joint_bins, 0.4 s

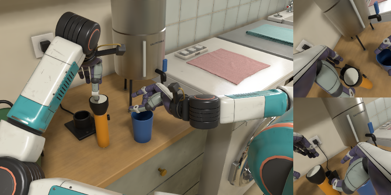R joints 111 -4 -84 104 -153 62 -31, 464 350 168, 5 92 -40, 99 -1 10, 25, tips 15 17 122, 16 78 123, 7 37 87, -8 31 78, -18 32 70. L joints -9 96 64 106 88 -97 29, 460 455 212, 0 0 -100, -98 -19 0, 75, tips 15 -2 122, 21 -92 122, 4 -93 123, -12 -93 120, -28 -93 103. Torso joints 196. Camera -166 275 581, 84 5 -53, 6 -100 0

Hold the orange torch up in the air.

131 125 121 126 121 124 142 70 128 128 128 128 128 128 128 128 128 128 128 128 128 128 128 127 128 127 128 127 130 128 207 128 128 128 128 128 128 128 128 128 128 128 128 128 128 128 128
